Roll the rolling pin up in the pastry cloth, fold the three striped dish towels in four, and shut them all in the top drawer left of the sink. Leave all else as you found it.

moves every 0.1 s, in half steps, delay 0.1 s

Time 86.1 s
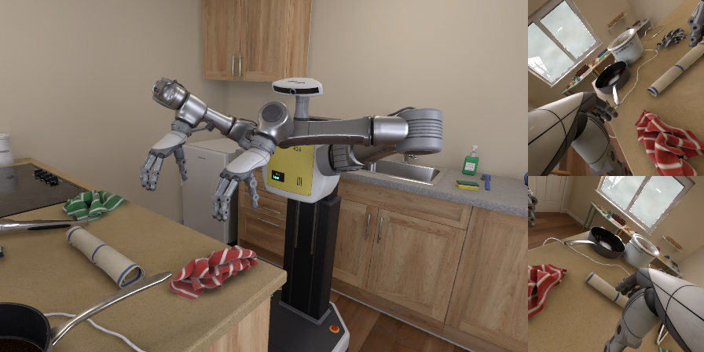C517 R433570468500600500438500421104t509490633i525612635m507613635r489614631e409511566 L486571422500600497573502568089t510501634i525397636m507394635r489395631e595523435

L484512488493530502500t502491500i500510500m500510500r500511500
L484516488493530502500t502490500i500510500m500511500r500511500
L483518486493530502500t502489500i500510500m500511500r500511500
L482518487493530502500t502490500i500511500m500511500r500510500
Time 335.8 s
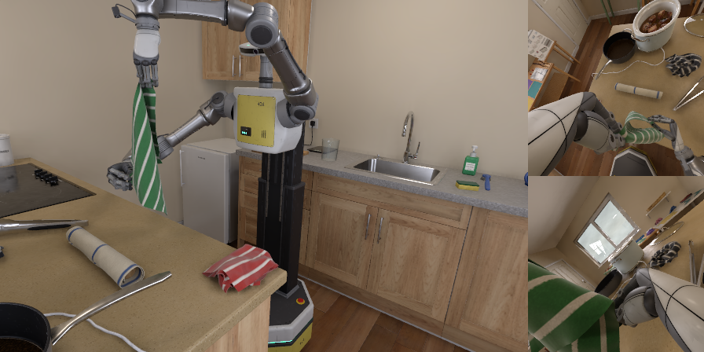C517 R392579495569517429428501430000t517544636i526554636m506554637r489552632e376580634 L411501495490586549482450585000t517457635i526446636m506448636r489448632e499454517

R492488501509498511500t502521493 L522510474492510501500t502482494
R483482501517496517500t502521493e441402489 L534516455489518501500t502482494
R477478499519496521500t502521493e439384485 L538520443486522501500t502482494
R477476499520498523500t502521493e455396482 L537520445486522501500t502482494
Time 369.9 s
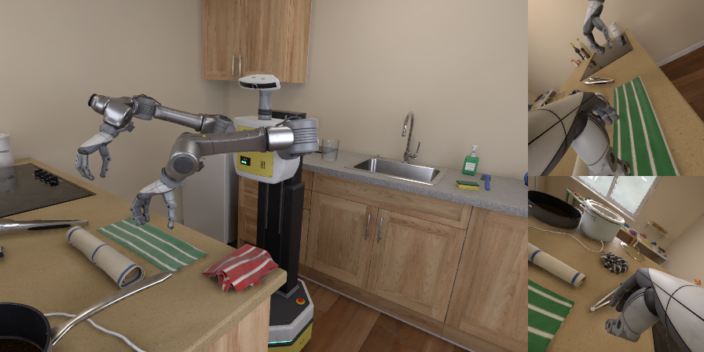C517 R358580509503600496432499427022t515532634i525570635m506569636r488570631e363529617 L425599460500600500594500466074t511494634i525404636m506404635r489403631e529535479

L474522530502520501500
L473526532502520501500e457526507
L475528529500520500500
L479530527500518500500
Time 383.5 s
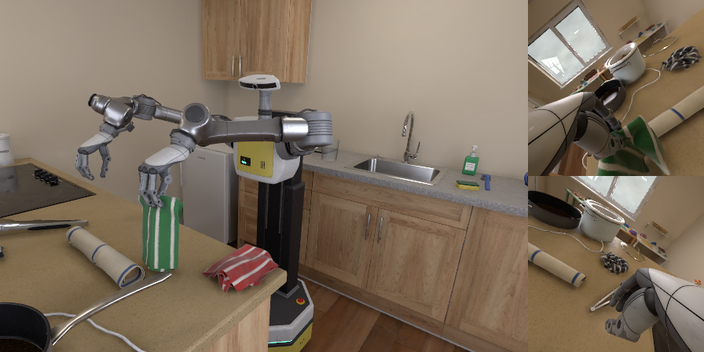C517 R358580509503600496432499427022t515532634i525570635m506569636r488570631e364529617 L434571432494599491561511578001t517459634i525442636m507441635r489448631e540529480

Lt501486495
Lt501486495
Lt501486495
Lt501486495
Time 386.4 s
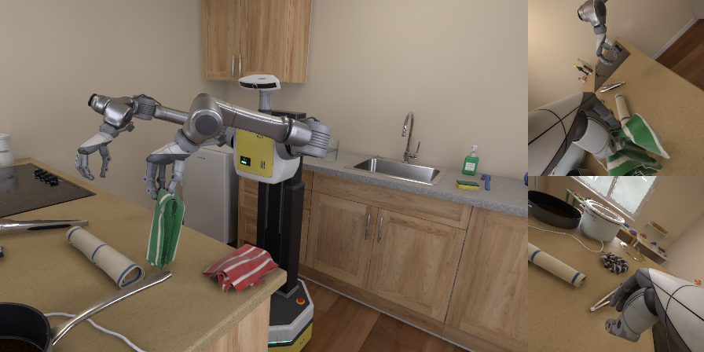C517 R358580509503600496432499427022t515532634i525570635m506569636r488570631e363529617 L438569437486596477586501450001t517459634i524442636m507441635r489448631e538536478

L505498507488532495500t501486495
L502498507488532495500t501486495
L503498505488532495500t501486495
L505498504488532495500t501486495
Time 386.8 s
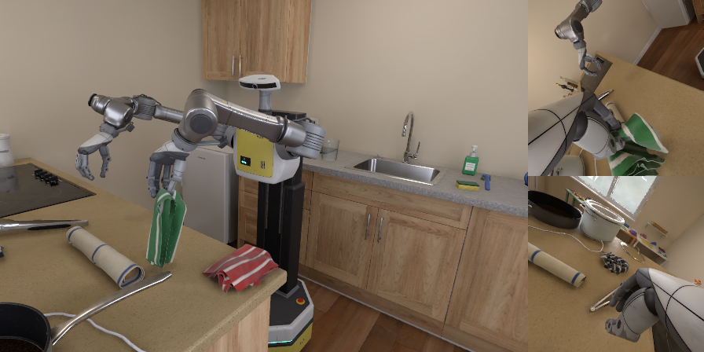C517 R358580509503600496432499427022t515532634i525570635m506569636r488570631e363529617 L438569437483595473571493430001t517459634i524442636m507441635r489448631e534536479

L505498507487534497500t501486495e469494505
L503498505487534497500t501486495
L503498505488532495500t501486495
L503498505488532495500t501486495
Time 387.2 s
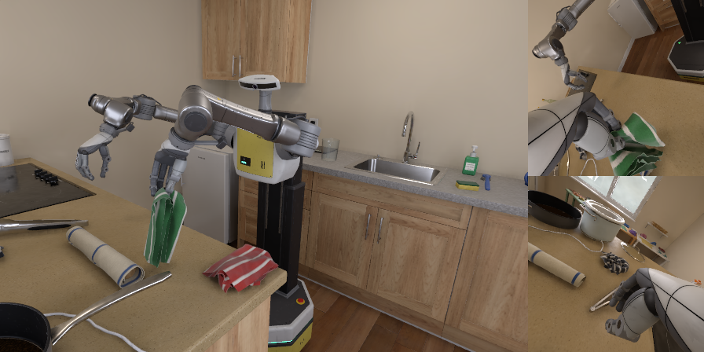C517 R358579509503600496432499427022t515532634i525570635m506569636r488570631e363529617 L439569438477592469552484416001t517459634i524442636m507441635r489448631e530535479

L503498503487532494500t501486495
L503498503484530491500t501486495
L502500504484528488500t501486495
L502502504484528488500t501486495
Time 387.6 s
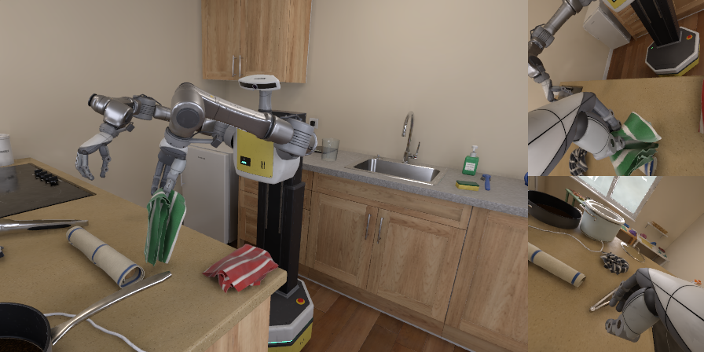C517 R358580509503600496432499427022t515532634i525570635m506569636r488570631e364529617 L439569438474590465530473408001t517459634i524442636m507441635r489448631e525535480

L502502504482530490500t501486495
L502502504482530490500t501486495
L500502503482530490500t501486495
L500502503484530488500t501486495e474492512
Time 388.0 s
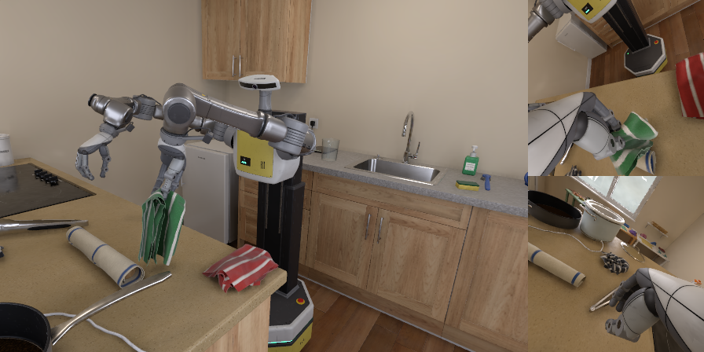C517 R358580509503600496432499427022t515532634i525570635m506569636r488570631e364529617 L438570437472587460507460409001t517459634i524442636m507441635r489448631e521534482

L500502503484528488500t501486495
L502504501482528490500t501486495
L502504501484530491500t501486495
L503504500484530491500t501486495
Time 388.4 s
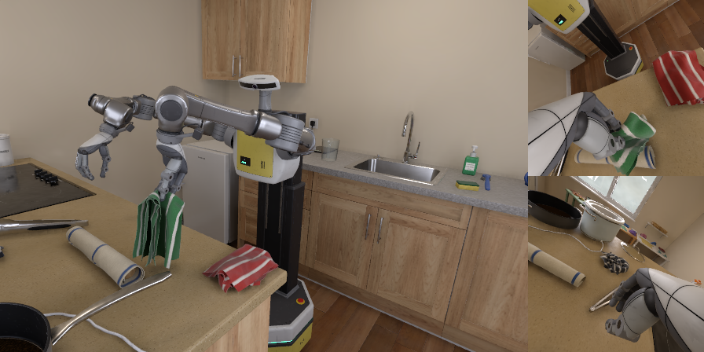C517 R358580509503600496432499427022t515532634i525570635m506569636r488570631e364529617 L438571437469584455484449415001t517459634i524442636m507441635r489448631e518532483

L501504498482528490500t501486495
L500506500482530490500t501486495
L500506500482530490500t501486495
L500506500484528491500t501486495
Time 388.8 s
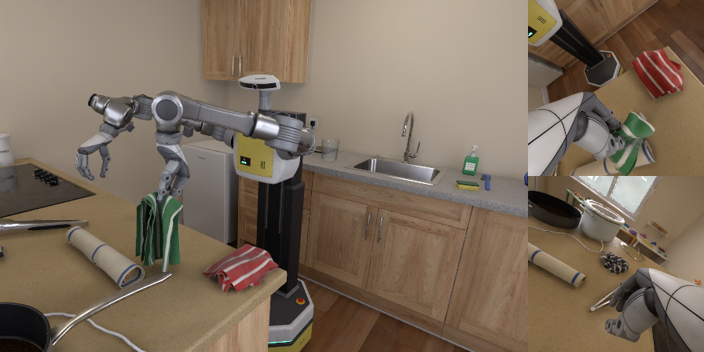C517 R358580509503600496432499427022t515532634i525570635m506569636r488570631e364529617 L437572436465581453462441429001t517459634i524442636m507441635r489448631e517533483

L502502501490520494500t501486495
L502500501495508496500t501486495
Lt501486495
Lt501486495
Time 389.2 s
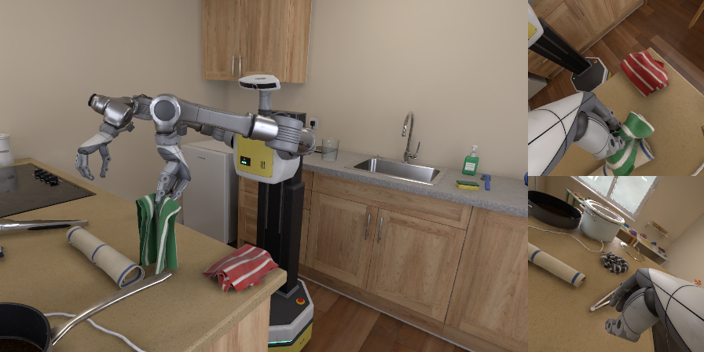C517 R358580509503600496432499427022t515532634i525570635m506569636r488570631e364529617 L437573436463579452452439438001t517459634i524442636m507441635r489448631e517533483

L503498503t501486495
Lt501486495
Lt501486495
Lt501486495
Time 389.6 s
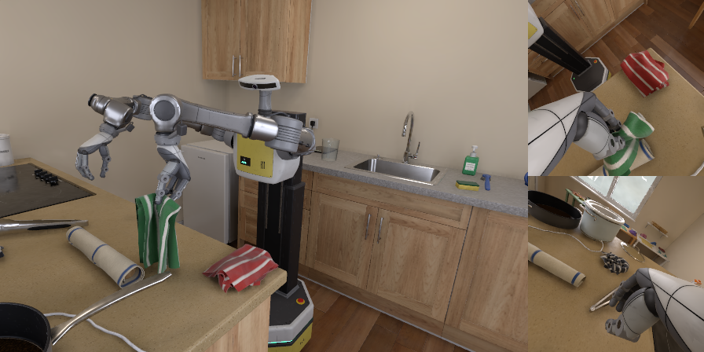C517 R358580509503600496432499427022t515532634i525570635m506569636r488570631e364529617 L437573436463579452452439437001t517459634i524442636m507441635r489448631e517533483

Lt501486495
Lt501486495
Lt501486495
Lt501486495
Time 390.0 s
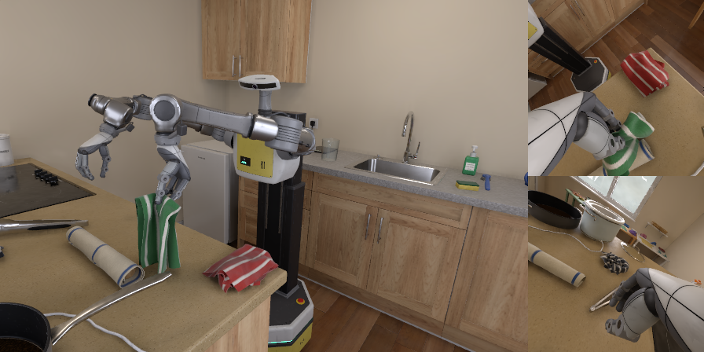C517 R358580509503600496432499427022t515532634i525570635m506569636r488570631e363529617 L437573436463579452452439437001t517459634i524442636m507441635r489448631e517533483

Lt501486495
Lt501486495
Lt501486495
Lt501486495
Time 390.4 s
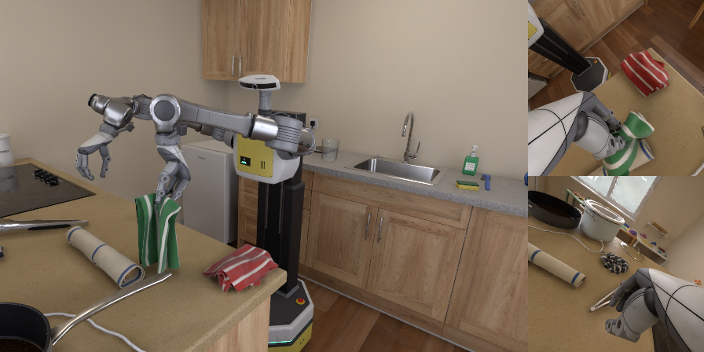C517 R358580509503600496432499427022t515532634i525570635m506569636r488570631e363529617 L437573436463579452452439437001t517459634i524442636m507441635r489448631e517533483

Lt501486495
Lt501486495
Lt501486495
Lt501486495
Lt501486495
L505502504t501486495
L508514509503500497500t501486495
L514528515507500495500t501486495
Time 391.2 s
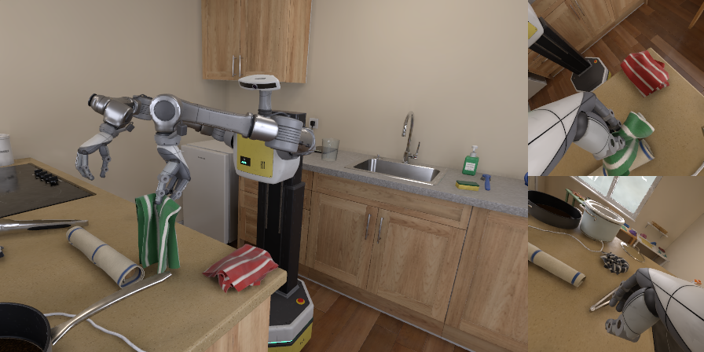C517 R358580509503600496432499427022t515532634i525570635m506569636r488570631e364529617 L437573436463579451452439437001t517459634i524442636m507441635r489448631e518533482

L516532519507500495500t501486495e503512497
L519530521507500495500t501486495
L520526525t501486495
L520524528t501486495
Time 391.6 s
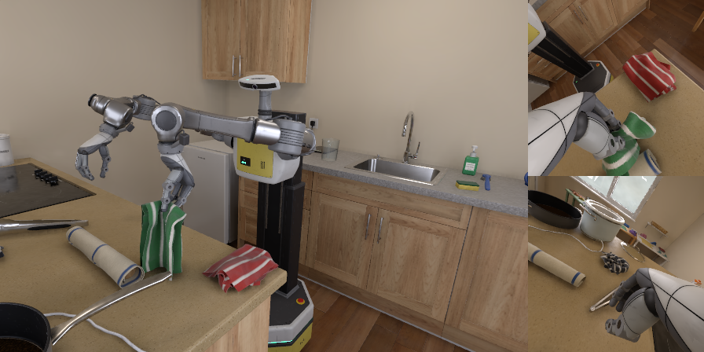C517 R358580509503600496432500427022t515532634i525570635m506569636r488570631e364530617 L440580440466582455450443435001t517459634i524442636m507441635r489448631e520535481

L524522531t501486495
L525522532t501486495
L525520529t501486495
L523522528t501486495
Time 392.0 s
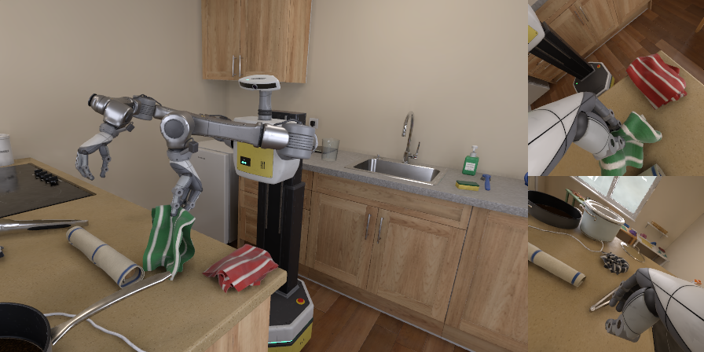C517 R358580509503600496432499427022t515532634i525570635m506569636r488570631e364530617 L445585446466583455449444435001t517459634i524442636m507441635r489448631e528538479

L522524530499502502500t501486495
L522524530497502503500t501486495
L522526530496500505500t501486495
L522526527496500505500t501486495e530510496
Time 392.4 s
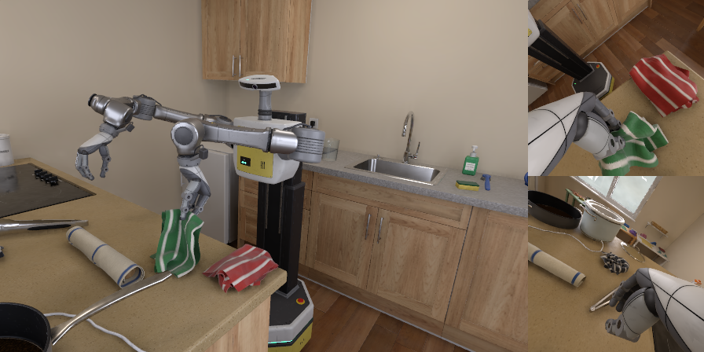C517 R358580509503600496432500427022t515532634i525570635m506569636r488570631e364530617 L449590452465582454450442436001t517459634i524442636m507441635r489448631e535540478

L522528527496500505500t501486495e531508498
L522526527495500503500t501486495
L522528527495500503500t501486495
L519528524496500505500t501486495
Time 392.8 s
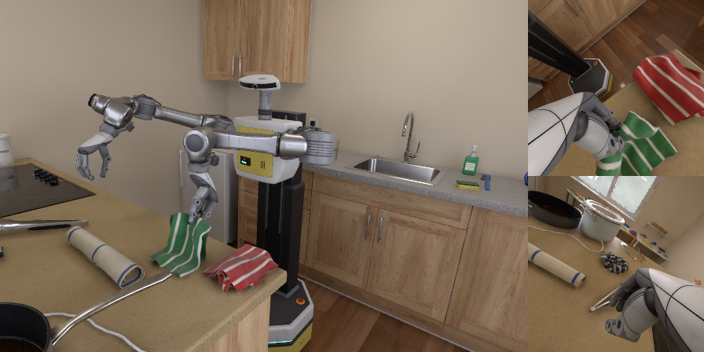C517 R358580509503600496432500427022t515532634i525570635m506569636r488570631e363529617 L453596457462578451452438438001t517459634i524442636m507441635r489448631e543542477

L511516515t501486495
Lt501486495
Lt501486495
Lt501486495
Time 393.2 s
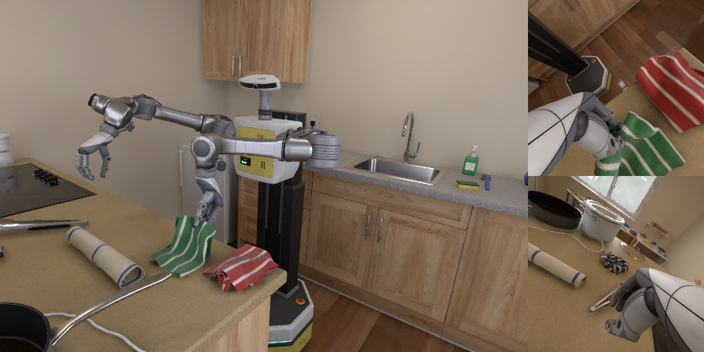C517 R358579509503600496432499427022t515532634i525570635m506569636r488570631e363529617 L456600460461577449453436439001t517459634i524442636m507441635r489448631e547544477

Lt501486495
Lt501486495
Lt501486495
L500496503t501486495
Lt501486495
Lt501486495
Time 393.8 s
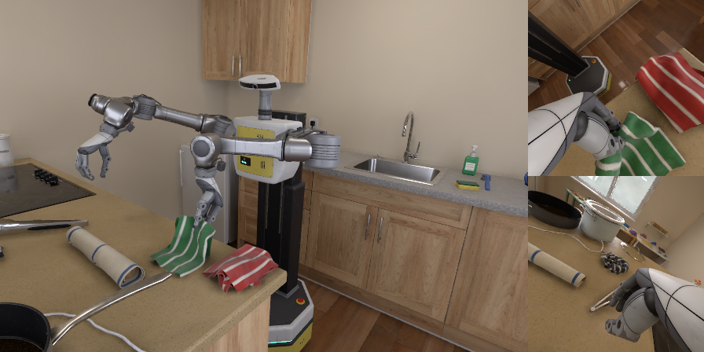C517 R358580509503600496432499427022t515532634i525570635m506569636r488570631e364529617 L456600460461577450453436439001t517459634i524442636m507441635r489448631e547544477

Lt501486495
Lt501486495
L506506508497500500500t501486495
L514514517495500503500t501486495
L520520525492500506500t501486495
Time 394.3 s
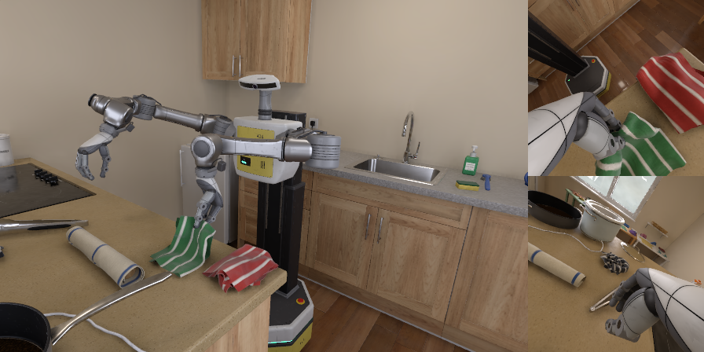C517 R358580509503600496432499427022t515532634i525570635m506569636r488570631e364529617 L456601461461576449453435440001t517459634i524442636m507441635r489448631e547544477

L522520527492500506500t501486495
L520522528493500505500t501486495
L519522527493500505500t501486495
L522522527493500508500t501486495
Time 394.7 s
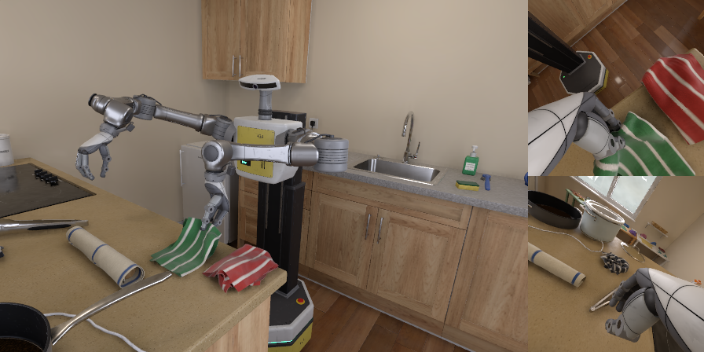C517 R358579509503600496432499427022t515532634i525570635m506569636r488570631e363529617 L460606466457571444456430444001t517459634i524442636m507441635r489448631e553546477

L522520527493502508500t501486495
L522520527493502505500t501486495
L520520528493500505500t501486495
L520520528493500505500t501486495
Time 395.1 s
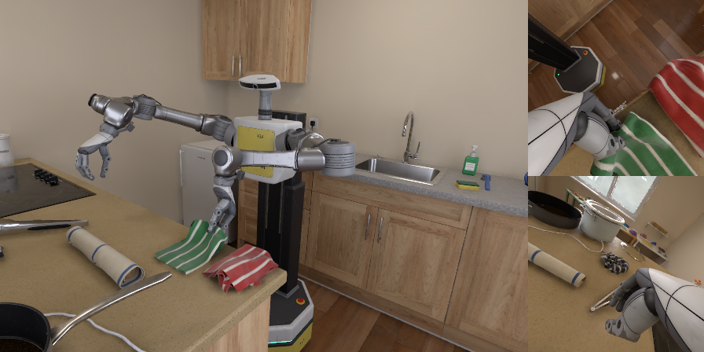C517 R358579509503600496432499427022t515532634i525570635m506569636r488570631e363530617 L464610471454566441459425448001t517459634i524442636m507441635r489448631e559549477

L520520528493500505500t501486495
L520520528496500505500t501486495
L520518528496500505500t501486495
L517514520495500503500t501486495
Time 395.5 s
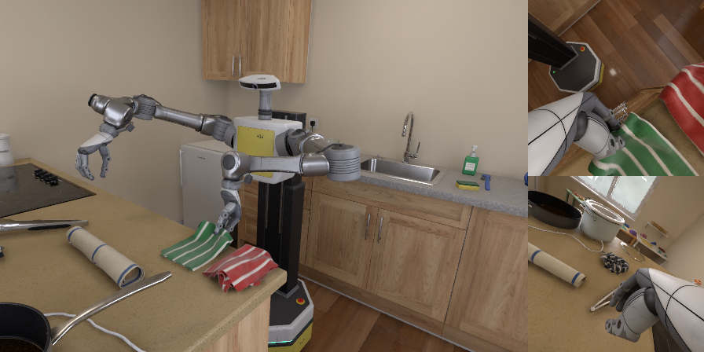C517 R358580509503600496432499427022t515532634i525570635m506569636r488570631e364530617 L469615477452562438462422451001t517459634i524442636m507441635r489448631e563553478

L508506509t501486495
Lt501486495
Lt501486495
Lt501486495
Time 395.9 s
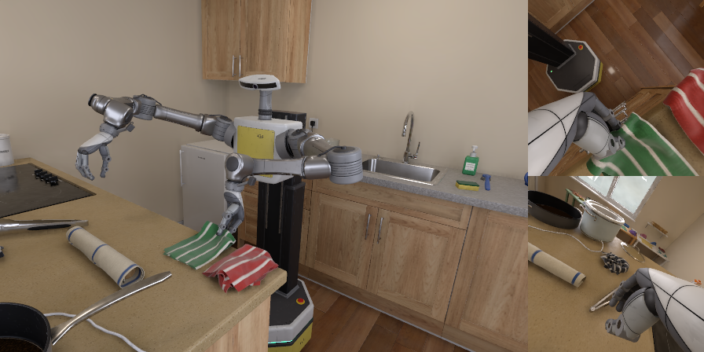C517 R358580509503600496432499427022t515532634i525570635m506569636r488570631e364530617 L470616478451560437463420452001t517459634i524442636m507441635r489448631e565554478

Lt501490496i499506497m500502499r500497500
Lt499501499i500495499m500494500r500488501
Lt498512500i501484500m500485500r500482501
Lt497516500i500483500m500485500r500481500
Lt498514501i500487501m500489501
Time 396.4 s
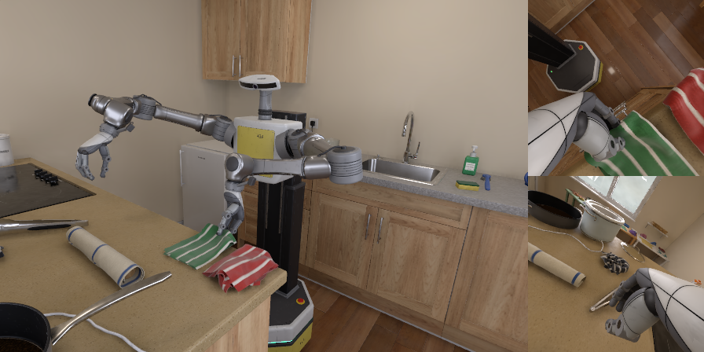C517 R358580509503600496432499427022t515532634i525570635m506569636r488570631e364530617 L470616478451560437463420452010t517461633i525437635m507434635r489436632e565554478

Lt499506500i500495500m500496500r500493499
hold
Lr500499500
hold
